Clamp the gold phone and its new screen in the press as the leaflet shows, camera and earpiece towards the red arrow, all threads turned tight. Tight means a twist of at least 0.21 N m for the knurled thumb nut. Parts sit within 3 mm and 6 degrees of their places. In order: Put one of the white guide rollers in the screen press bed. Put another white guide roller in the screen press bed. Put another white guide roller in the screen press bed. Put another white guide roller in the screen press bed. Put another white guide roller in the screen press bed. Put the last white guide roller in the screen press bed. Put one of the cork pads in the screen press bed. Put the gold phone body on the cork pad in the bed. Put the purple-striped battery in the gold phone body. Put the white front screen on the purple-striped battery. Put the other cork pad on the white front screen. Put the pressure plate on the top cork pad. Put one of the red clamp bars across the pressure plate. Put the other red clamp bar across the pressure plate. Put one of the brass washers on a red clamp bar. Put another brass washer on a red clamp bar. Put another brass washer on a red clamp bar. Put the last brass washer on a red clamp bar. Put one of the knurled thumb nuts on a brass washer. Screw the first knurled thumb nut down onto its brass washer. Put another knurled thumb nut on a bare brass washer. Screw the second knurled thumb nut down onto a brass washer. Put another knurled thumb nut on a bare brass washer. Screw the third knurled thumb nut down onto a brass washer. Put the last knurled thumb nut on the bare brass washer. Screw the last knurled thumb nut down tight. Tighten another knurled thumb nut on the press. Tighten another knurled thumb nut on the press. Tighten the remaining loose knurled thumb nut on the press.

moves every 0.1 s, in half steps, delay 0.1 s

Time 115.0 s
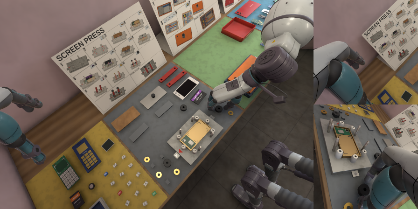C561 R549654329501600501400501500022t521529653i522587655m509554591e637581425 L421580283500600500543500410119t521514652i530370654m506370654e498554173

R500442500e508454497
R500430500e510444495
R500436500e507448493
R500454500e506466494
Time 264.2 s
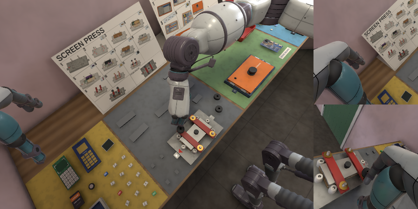C561 R508643315499600501480501402018t521529653i523580653m509554592e599600406 L421580283500600500543500410119t521514652i530370654m506370654e497554172

R521502492i498509502
Ri498509501
hold
Ri499507500
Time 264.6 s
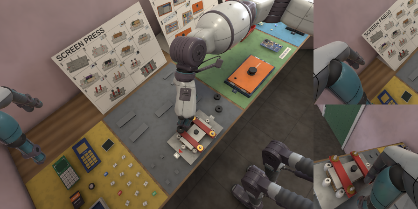C561 R512644314499600501480501402020t521529653i523585654m509554592e602599408 L421580283500600500543500410119t521514652i530370654m506370654e497554172

R498500498i499508501
R502498502
R502490502i498508501
R496476496500504500500
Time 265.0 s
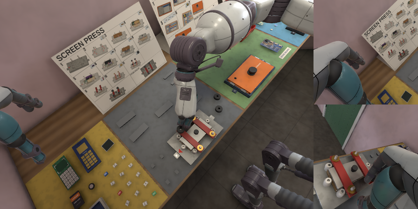C561 R513643315499600501480501402022t521529653i522589655m509554592e602599409 L421580283500600500543500410119t521514652i530370654m506370654e497554172

R490470495500518500500i499504500
R492478501500544500500e521464516
R497492512500564500500i500501500e540456529
R502502522498574502500i500496500e551454532
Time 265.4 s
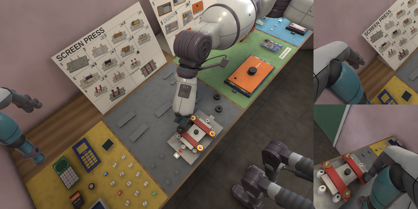C561 R511639314500600502460502408024t521529653i521593655m509554592e603595410 L421580283500600500543500410119t521514652i530370654m506370654e497554172

R503512532498578502500i500495500m500500501e555458532
R503522544498580502500e552466528
R504532552498582502500i500498500
R502536556498580502500
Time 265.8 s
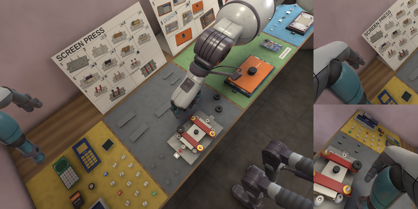C561 R512642322501600501417501444022t521529653i522588655m509554593e613586416 L421580283500600500543500410119t521514652i530370654m506370654e497554172

R502534552500572502500
R501526538500554502500
R500514522500536502500e502504500
R501506510502518502500
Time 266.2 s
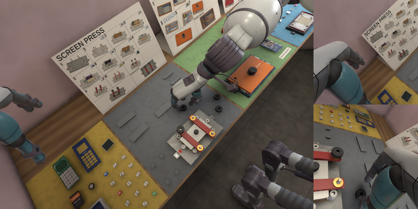C561 R512648331500600499401500487022t521529653i522588655m509554593e619588419 L421580283500600500543500410119t521514652i530370654m506370654e497554172

R500502502
hold
hold
R500514502502500498500
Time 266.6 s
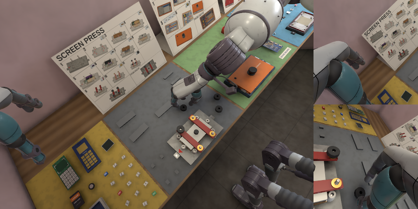C561 R512649332499600500400499491022t521529653i522588655m509554593e619588418 L421580283500600500543500410119t521514652i530370654m506370654e497554172

R500530502502502496500
R500536502
R500532500
R500520500
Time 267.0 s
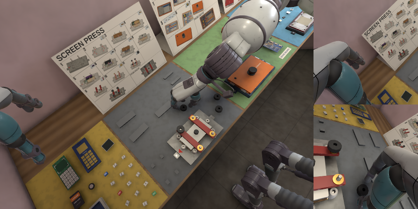C561 R512655332501600500400501492022t521529653i522588655m509554593e618591418 L421580283500600500543500410119t521514652i530370654m506370654e497554172

hold
hold
Ri500496499
Rt500504501i501493500
Rt500507501i501494500
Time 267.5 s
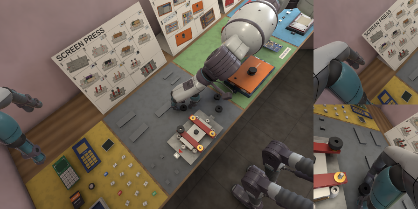C561 R512656332501600501400501492019t521530653i523584655m509554593e618592418 L421580283500600500543500410119t521514652i530370654m506370654e497554172

Rt500510500i500495500
Rt500505500i500495500
Rt500501499i500497499
Rt501504498i501493498m500500498
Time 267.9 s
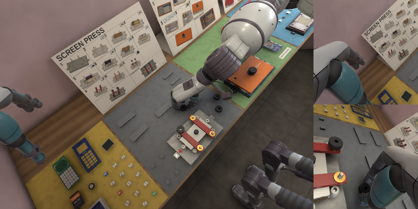C561 R512656332501600501400501492012t521535654i523581656m509554593e618592418 L421580283500600500543500410119t521514652i530370654m506370654e497554172

Rt501509497i501491497m500499496
Rt501510498i501491498
Rm500500496
Rm500500496
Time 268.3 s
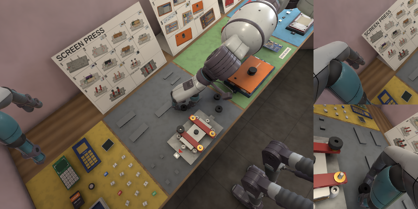C561 R512656332501600501400501492011t521535653i523580655m509553589e618592418 L421580283500600500543500410119t521514652i530370654m506370654e497554172

Rm500500496
Rm500500496
R500496500
R500480500m500500496
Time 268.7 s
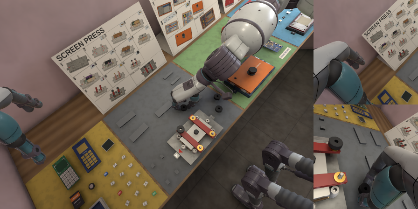C561 R512656332501600501400501492011t521535653i523580655m509554584e618592418 L421580283500600500543500410119t521514652i530370654m506370654e497554172

R502458496e498466500
R510436479500498500500
R521428456500496500500m500501498
R527436436500496500500
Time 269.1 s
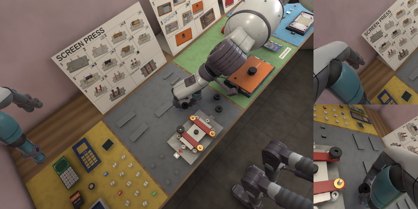C561 R514646329501600500400501491011t521535653i523580655m509553581e617587418 L421580283500600500543500410119t521514652i530370654m506370654e497554173

R532454427500496500500e471468482
R525484442498496500500m500502499e477484486
R513506467
R507512485498498500500
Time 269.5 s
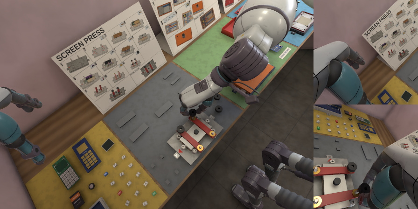C561 R519639316500600500401500489012t521536653i523580655m509556579e613580415 L421580283500600500543500410119t521514652i530370654m506370654e497554172

hold
hold
hold
R498502500
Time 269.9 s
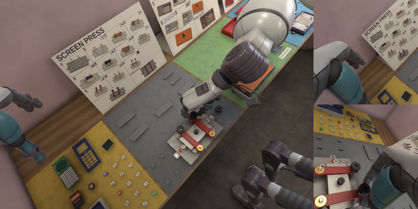C561 R520640315500600500401500488013t521536653i523580655m509556579e612582415 L421580283500600500543500410119t521514652i530370654m506370654e497554172

R498506502
R498510502498500498500
R500512502
R500512500500500498500
